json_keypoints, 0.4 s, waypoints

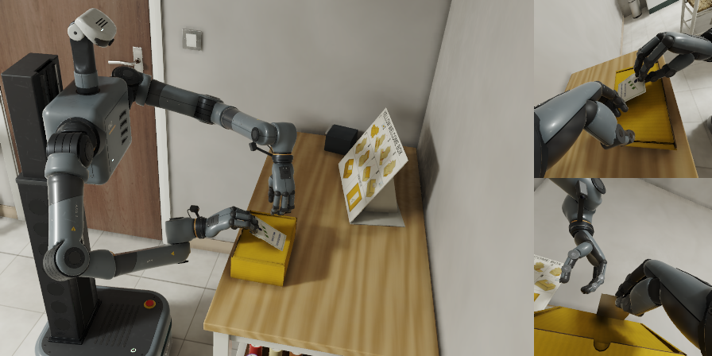R 564 -161 912, 90 21 -38, 42 -26 87, 0, tips 17 41 123, 24 53 124, 6 58 125, -14 58 121. L 621 -67 924, -15 13 -98, -34 92 18, 37, tips 17 -20 124, 26 -73 125, 6 -74 125, -15 -74 121. Base. Camera 643 -1435 1870, -3 85 -53, 100 7 6
{"right": {"points": [455.9, -185.6, 956.8, 559.9, -158.1, 902.8, 568.4, -163.4, 920.2], "thumb": [16.9, 41.2, 123.0], "index": [24.0, 53.1, 124.0], "middle": [5.6, 57.6, 125.2], "ring": [-13.6, 58.0, 120.7]}, "left": {"points": [639.4, -83.0, 1041.6, 611.6, -40.8, 929.0, 630.9, -93.2, 919.0], "thumb": [17.1, -20.2, 123.6], "index": [25.9, -73.1, 124.6], "middle": [5.6, -73.9, 124.6], "ring": [-15.0, -73.5, 120.9]}, "base": [0.0, 0.0, 0.000]}

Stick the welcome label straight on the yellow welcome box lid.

{"right": {"points": [448.9, -185.6, 940.8, 550.5, -156.7, 882.9, 559.7, -162.0, 899.8], "thumb": [18.1, 47.5, 121.4], "index": [24.0, 48.5, 122.5], "middle": [5.6, 56.2, 124.7], "ring": [-13.7, 58.4, 120.7]}, "left": {"points": [641.0, -160.1, 1027.2, 613.8, -118.1, 914.5, 632.9, -170.0, 904.6], "thumb": [17.0, -20.7, 123.4], "index": [25.8, -73.4, 124.4], "middle": [5.6, -74.1, 124.3], "ring": [-15.4, -73.3, 120.9]}, "base": [-0.1, 0.0, -0.001]}
